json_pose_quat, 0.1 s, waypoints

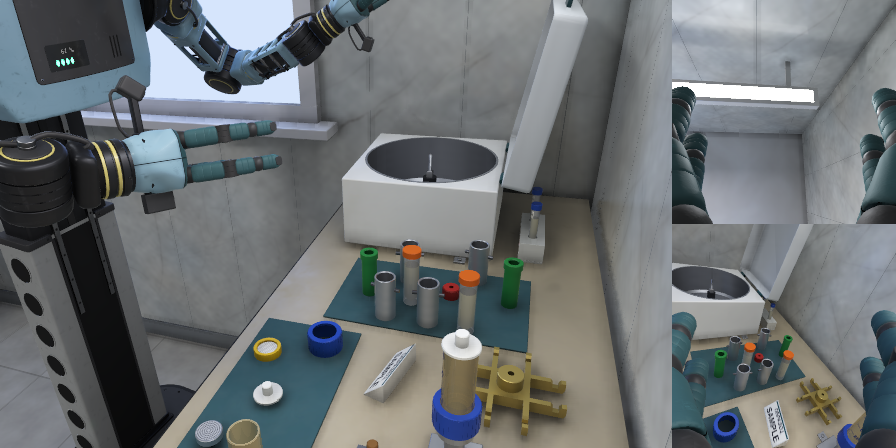R 518 -132 401, 40 91 -10, 89 -36 29, 112, tips 19 -66 131, 19 66 131, -19 66 131, -19 -66 131. L 497 398 568, 79 21 57, -17 98 -13, 112, tips 19 66 131, 19 -66 131, -19 -66 131, -19 66 131. Base. Camera 911 -607 602, -44 78 -45, 88 47 -5
{"right": {"position": [0.518, -0.132, 0.401], "rotation": [0.277, -0.556, -0.492, -0.609], "gripper": 0.112, "thumb": [0.019, -0.066, 0.131], "index": [0.019, 0.066, 0.131], "middle": [-0.019, 0.066, 0.131], "ring": [-0.019, -0.066, 0.131]}, "left": {"position": [0.497, 0.398, 0.568], "rotation": [0.884, -0.097, 0.454, 0.047], "gripper": 0.112, "thumb": [0.019, 0.066, 0.131], "index": [0.019, -0.066, 0.131], "middle": [-0.019, -0.066, 0.131], "ring": [-0.019, 0.066, 0.131]}, "base": [0.000, 0.000, 0.000]}

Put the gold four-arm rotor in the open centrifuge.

{"right": {"position": [0.518, -0.131, 0.400], "rotation": [0.277, -0.556, -0.493, -0.610]}, "left": {"position": [0.456, 0.455, 0.488], "rotation": [0.824, -0.425, 0.354, -0.120]}}
